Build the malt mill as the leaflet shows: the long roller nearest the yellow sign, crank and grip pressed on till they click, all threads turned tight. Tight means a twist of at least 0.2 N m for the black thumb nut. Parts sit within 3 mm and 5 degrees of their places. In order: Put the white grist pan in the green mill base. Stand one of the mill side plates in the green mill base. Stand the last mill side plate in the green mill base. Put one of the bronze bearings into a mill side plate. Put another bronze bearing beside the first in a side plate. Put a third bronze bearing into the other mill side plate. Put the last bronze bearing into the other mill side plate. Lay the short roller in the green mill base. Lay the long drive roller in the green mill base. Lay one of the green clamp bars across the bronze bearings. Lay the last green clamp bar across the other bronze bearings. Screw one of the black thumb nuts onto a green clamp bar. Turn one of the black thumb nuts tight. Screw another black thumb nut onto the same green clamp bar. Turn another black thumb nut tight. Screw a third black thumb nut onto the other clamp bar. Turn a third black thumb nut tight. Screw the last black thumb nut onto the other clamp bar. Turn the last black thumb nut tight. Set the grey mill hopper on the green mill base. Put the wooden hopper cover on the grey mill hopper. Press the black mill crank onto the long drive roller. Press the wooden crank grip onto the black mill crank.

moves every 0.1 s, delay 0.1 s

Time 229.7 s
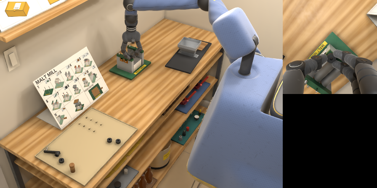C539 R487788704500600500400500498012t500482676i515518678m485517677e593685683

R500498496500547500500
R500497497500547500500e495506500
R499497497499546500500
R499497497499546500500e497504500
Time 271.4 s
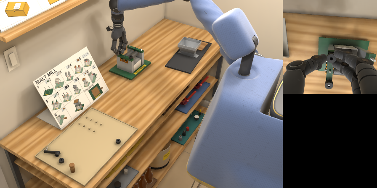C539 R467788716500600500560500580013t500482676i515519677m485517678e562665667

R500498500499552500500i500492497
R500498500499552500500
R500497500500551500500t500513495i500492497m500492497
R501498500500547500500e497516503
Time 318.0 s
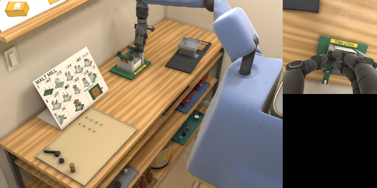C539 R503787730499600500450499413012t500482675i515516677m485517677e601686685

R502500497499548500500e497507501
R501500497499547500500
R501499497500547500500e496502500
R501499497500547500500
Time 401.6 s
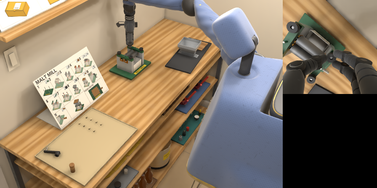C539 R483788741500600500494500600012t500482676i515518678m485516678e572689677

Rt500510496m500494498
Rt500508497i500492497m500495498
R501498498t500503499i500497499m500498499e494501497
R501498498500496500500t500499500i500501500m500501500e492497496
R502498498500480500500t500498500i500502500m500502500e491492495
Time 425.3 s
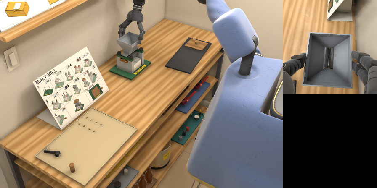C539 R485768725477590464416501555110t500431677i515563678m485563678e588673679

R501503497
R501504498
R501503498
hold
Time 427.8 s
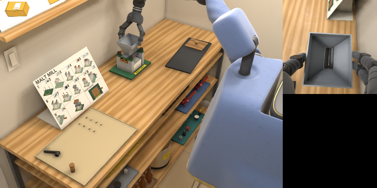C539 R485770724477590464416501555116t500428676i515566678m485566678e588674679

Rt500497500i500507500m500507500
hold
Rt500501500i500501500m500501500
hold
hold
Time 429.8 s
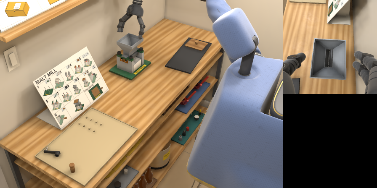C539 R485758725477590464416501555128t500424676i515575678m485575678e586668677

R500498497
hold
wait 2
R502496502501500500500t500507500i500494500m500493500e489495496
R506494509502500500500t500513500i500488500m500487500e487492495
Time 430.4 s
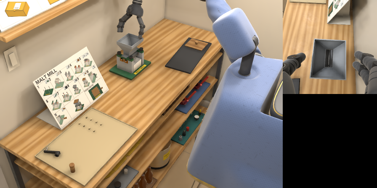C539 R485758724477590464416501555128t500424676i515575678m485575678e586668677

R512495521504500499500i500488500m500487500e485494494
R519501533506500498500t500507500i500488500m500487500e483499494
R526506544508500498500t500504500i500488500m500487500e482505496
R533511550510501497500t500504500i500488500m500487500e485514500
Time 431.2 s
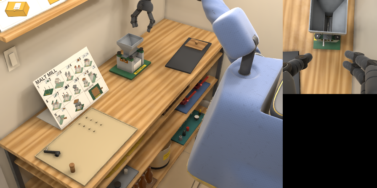C539 R505764757483597481416496554079t500444676i515546678m485545678e581668676

R548519540511501495500t500512500i500488500m500488500e505524508
R551520537510500495500t500512500i500488500m500490500e513523509
R553521533510500495500t500512500i500495500m500495500e519524510
R555521529510500494500t500512500i500495500m500497500e525526511
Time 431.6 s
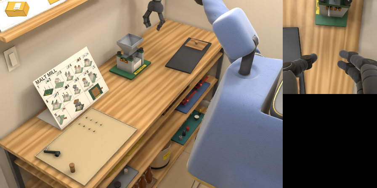C539 R525773776489599495416493554051t500457676i515532678m485530678e587675679

R558522525510500493500t500507500i500499500m500500501e530526511
R559522521509500493500t500504499i500493499m500494499e537521509
R560523516509500493500t500503500i500499500m500499500e542519508
R561522513508500494500t500505499i500496499m500496499e545518506
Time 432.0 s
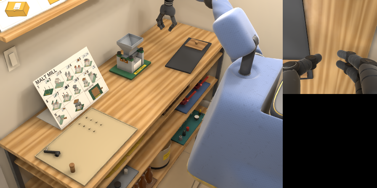C539 R549783789498600508415494553037t500468676i515527678m485527678e603682684

R563521509508501494500t500512497i500492498m500492498e545521506
R563521506508501493500t500501500i500501500m500500501
R563522502507500493500i500504501m500504501
R560520498506499493500t500496502e545521498
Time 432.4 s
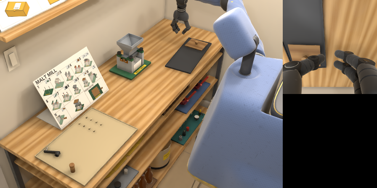C539 R576793795507598520415496553023t500476675i515521677m485522677e627688686

R553517495506500494500e543524497
R545514494504500495500e533519496
R531509494503500496500e518512498
R518504496
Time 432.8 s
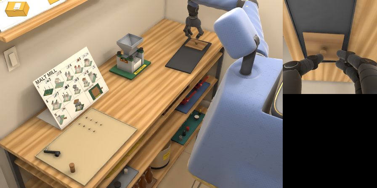C539 R599802795516595528414499552032t500472676i515526678m485527678e649696684

R508501497
hold
hold
hold
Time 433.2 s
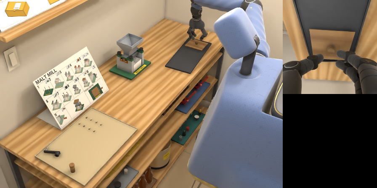C539 R604804794517594529415500552032t500472676i515526678m485527678e653697684

hold
hold
R500497499
hold
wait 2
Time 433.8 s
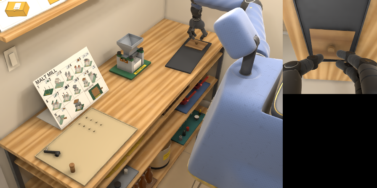C539 R604803794517594529415500552032t500472676i515526678m485527678e653697684

R500501498
R501506499
R501513499
R501518499
R500515499
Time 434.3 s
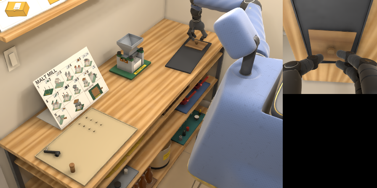C539 R605807794518594529415500552032t500472676i515526678m485527678e652698684

R500509498
R500502498501500500500
hold
hold
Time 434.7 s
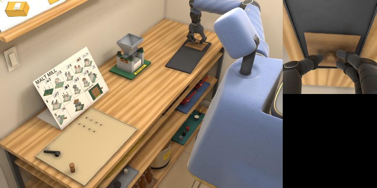C539 R604813795518594529415500552032t500472676i515527678m485527678e651700684

hold
Rt500504500i500496500m500496500
Rt500505500i500495500m500495500
Rt500505500i500495500m500495500
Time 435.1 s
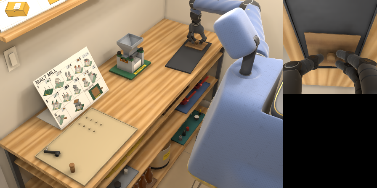C539 R605813795518594529415500552028t500474676i515525678m485525678e651700684

Rt500505500i500495500m500495500
Rt500505500i500495500m500495500
Rt500505500i500495500m500495500
Rt500505500i500499500m500495500
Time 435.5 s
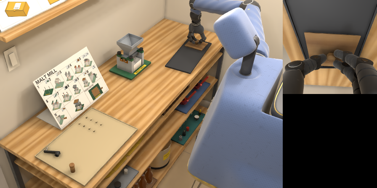C539 R605812795518594529415500552016t500480676i515519678m485519678e651700684

Rt500499500m500495500
Rt500504498i500495498m500497498
Rt500513495i500488496m500491496
R501497498t500518493i500486495m500488495
R500492498t500517493
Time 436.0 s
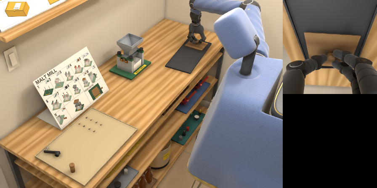C539 R605813795518594529415500552012t500482676i515517678m485516678e651700684

R499484498i500487495
R496471496499498500500
R491459493499496500500i500486495
R482451487498494500500t500517492i500484494m500487495e497485499
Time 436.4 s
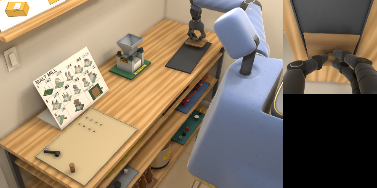C539 R603804794517594529413500550010t500483676i515517678m485516678e653699684

R474448482497491500500t500520491i500483493m500485494e493482500
R464450478497487500500t500522489i500481492m500483493e492483500
R459456475496485500500
R456461472496483500500t500519491i500479492m500489496
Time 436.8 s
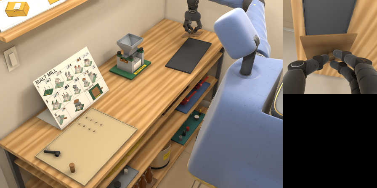C539 R590784786512595529407501535005t500487675i515517678m485511676e655692683

R453466471496482500500i500479491
R451469469496482501500e482484502
R449472468496481501500e482483501
R449475468497480502500e484486501
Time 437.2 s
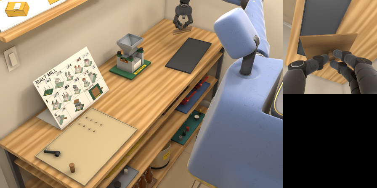C539 R570770774504597526400501510004t500487675i515517678m485510677e651686683

R448478468498480502500
R448481468498480502500e481487501
R446483467498480502500e478482500
R447484467499480502500i500478491m500489495e478484500
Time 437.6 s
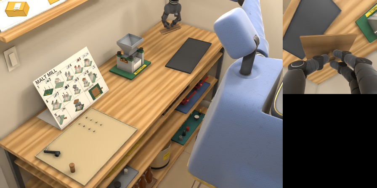C539 R547762760494597523402499480004t500487675i515517678m485510677e645679683

R447485467499479503500e480488500
R447487467500479503500
R447489467501480503500
R446491466501480503500
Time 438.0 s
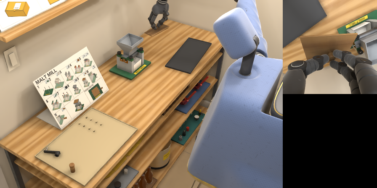C539 R524756746485597520413497451004t500487675i515517678m485510677e636673682

R446493466501479504500e478494500
R446494467502479504500
R449498467503480504500
R454500471503483504500
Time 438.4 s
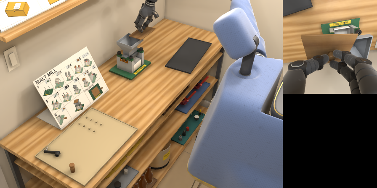C539 R501754732475595517432495427004t500486675i515517678m485510676e626669682

R463502476502486503500
R476503484501490502500
R488504491501495502500
R495502496
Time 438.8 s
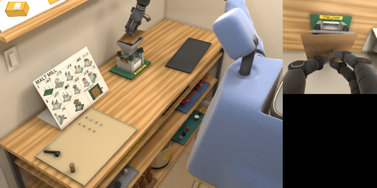C539 R487756724470594515446496416004t500486675i515517678m485510676e618670682

R499499497500499501500
R499498498
hold
Ri500477490
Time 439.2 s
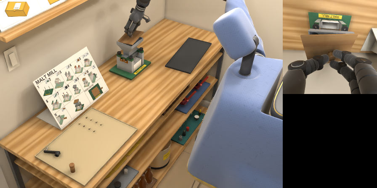C539 R486757723469594514447495415004t500486675i515517678m485510677e618670683

hold
R501498498
R501498498500500501500
R501500499497500505500
R502502500494500509500
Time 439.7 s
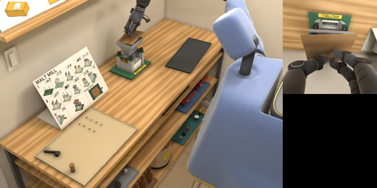C539 R486757723468594514447495415004t500486675i515517678m485510677e619671683

R504504501493501511500
R503503500494501511500
R501502499496500508500
R500503498
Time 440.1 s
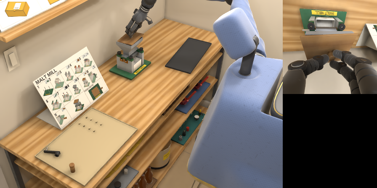C539 R486759724455589506448480417004t500487675i515517678m485510677e629678684

R500498498500500500500m500491496
hold
hold
hold
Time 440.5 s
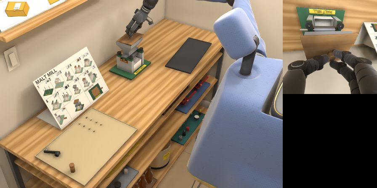C539 R486759724454588505449478417004t500487675i515517678m485510677e630679684

hold
hold
R500496498500500501500
R500493498
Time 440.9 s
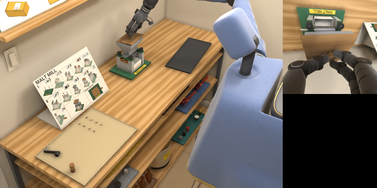C539 R487759724453588505449478417004t500487675i515517678m485510677e631679684

R500492498
R500493499
R501495499
hold
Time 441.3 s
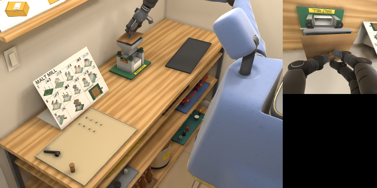C539 R486757724453588505449477417004t500487675i515517678m485510677e631679684

hold
Ri500476489
R500498498
R501500498499500502500
R502503498499499504500
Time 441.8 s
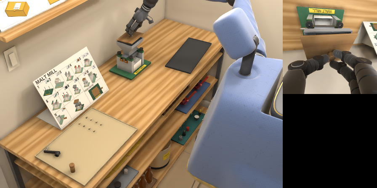C539 R486757724452588505449477417004t500487675i515517678m485510677e631679684

R503504498499499504500
R502502498499499504500
R501502498500500502500
R500502497
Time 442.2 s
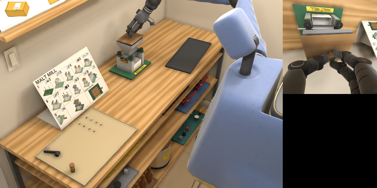C539 R487759724448585503451473417004t500487675i515517678m485510677e635682685

hold
hold
R502498498
hold
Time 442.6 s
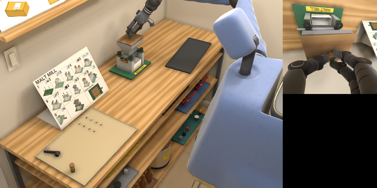C539 R487760724448585503451473417004t500487675i515517678m485510677e636683685

R502498499
R501498500
R500498500
R499498500
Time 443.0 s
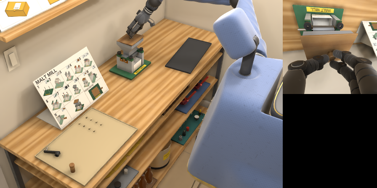C539 R487760724448585503451473417004t500487675i515517678m485510677e636683685

R499498499
R499498498
R499498497
Rt500518492i500475488
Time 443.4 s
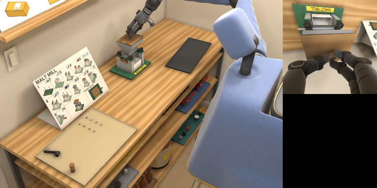C539 R487760724448585503451473417004t500487675i515517678m485510677e636683685

R501498497
hold
R501499498
R501500499
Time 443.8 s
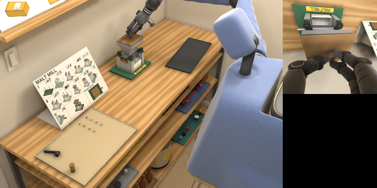C539 R487760724448585503451473417004t500487675i515517678m485510677e636683685

R501502499
R501502499
hold
hold
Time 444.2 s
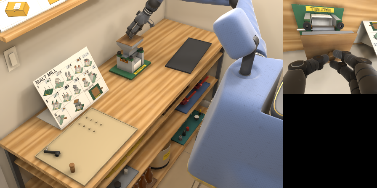C539 R487761724447585503451473417004t500486675i515517678m485510677e636684685

Rt500509496i500487495m500496498
Rt500499500i500499500m500499500
Rt500498500i500501500m500502500
Rt500497500i500502500m500503500
Rt500497500i500503499m500505500
Rt500492501i500507500m500513501
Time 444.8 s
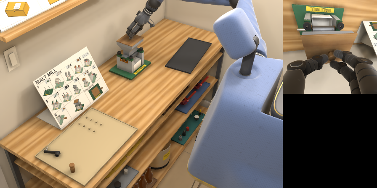C539 R487761724448585503451473417008t500484675i515519678m485511676e636684685

Rt500491501i500509500m500516502
R500498498i500508500m500513501
Rt500495501i500501500m500505501
Rt500496501i500498500
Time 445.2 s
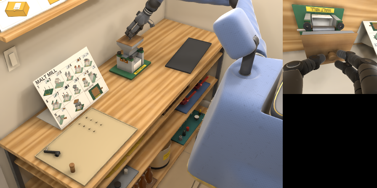C539 R487762724448585503451473417028t500476676i515528678m485525678e636684685

Rt500496501i500497500m500499500
Rt500496501
R504498498
R510496498t500496501
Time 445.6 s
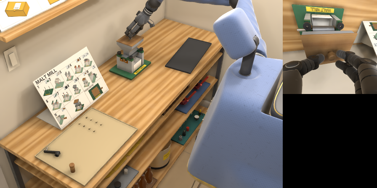C539 R487761724448585503451473417029t500474676i515526678m485526678e636684685

R514490496500499500500
R516479493501498500500
R506473479503495498500t500501499e503491498
R488473461506489496500t500502499e489481498
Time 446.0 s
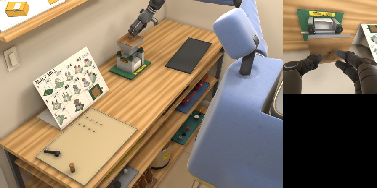C539 R493756722448585503452474416033t500471677i515526678m485526678e641684684

R474481446509484495500e475478499
R470492441510482494500t500501500
R471500441510481494500
R472505441509481494500e463486499
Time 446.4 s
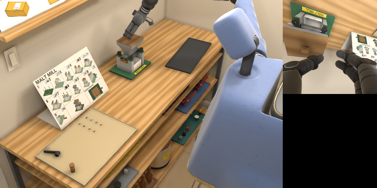C539 R483750699453588504473489404031t500473676i515526678m485526678e633676683

R472507441508481494500e459483497
R472509442508481495500e458485496
R472510441508480495500e455488495
R473512442507481495500e453489493
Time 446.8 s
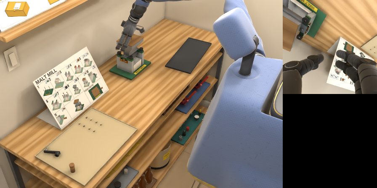C539 R471755674460591503501504400030t500473676i515526678m485526678e616668682

R472513442507481495500e451490491
R472515442507480495500e449491489
R473515443506481495500e447491486
R473515442506481495500e445492483
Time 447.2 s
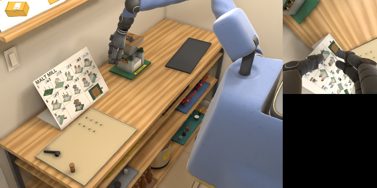C539 R459762650466594502531513406030t500473676i515526678m485526678e594662677

R473515443506481495500e444496481
R472516442506480495500e443497478
R472517443505480495500e444497475
R473517443505480496500e445499472
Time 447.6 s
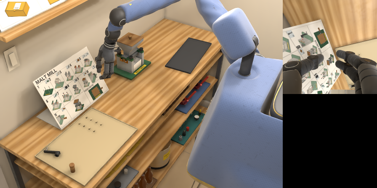C539 R447769625473596502558518420030t500473676i515526678m485526678e569658668

R473518443504480496500e445500469
R474518443504481495500
R473518444504481495500
R473519444503480496500
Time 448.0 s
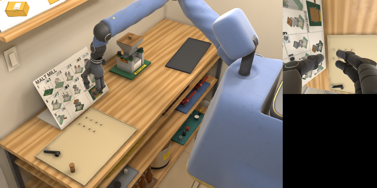C539 R436778600480598502580517442030t500473676i515526678m485526678e544657653

R473519444503480496500e451507459
R473519444503480496500e451507454
R473519443503480496500e453511453
R473520444502480496500e455513451
